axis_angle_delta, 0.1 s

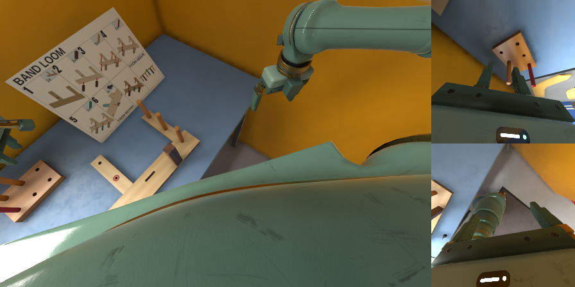R 349 -257 231, -2 0 -100, 1 -100 0, 110. L 434 513 171, 2 36 -93, -99 11 2, 40. Base. Camera 110 5 629, 37 -13 -92, -30 -95 2

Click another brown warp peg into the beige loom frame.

right position: 0.0 0.0 0.0
left position: -1.9 5.4 0.4; rotation: 0.62 -0.18 0.76 4.5
base: 0.0 0.0 0.0
